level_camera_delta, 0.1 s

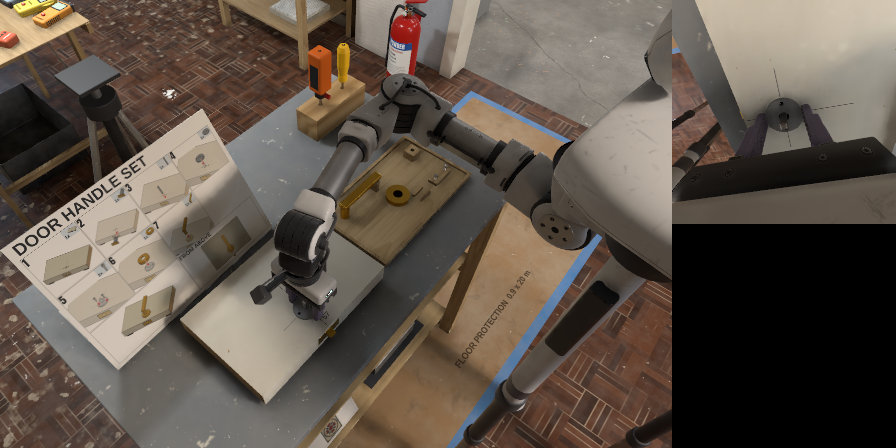R -55 856 441, 0 100 -1, -79 0 62, 48. Base. Camera 926, 0 81 59, 100 0 0

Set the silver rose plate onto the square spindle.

R500502500500500500512
